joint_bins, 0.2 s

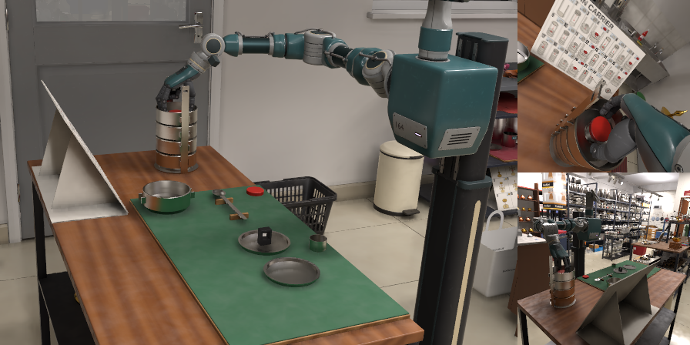R joints 45 92 -47 75 98 -52 -11, 480 -622 180, 1 -1 -100, 99 -13 1, 56, tips 15 11 124, 24 82 125, 6 82 125, -10 40 66, -21 39 58. Torso joints 654. Base. Camera 1129 1318 737, -41 -85 -34, -91 41 5

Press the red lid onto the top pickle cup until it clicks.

130 128 130 128 126 124 129 150 128 128 128 128 128 128 128 128 128 128 128 128 128 128 128 128 128 128 128
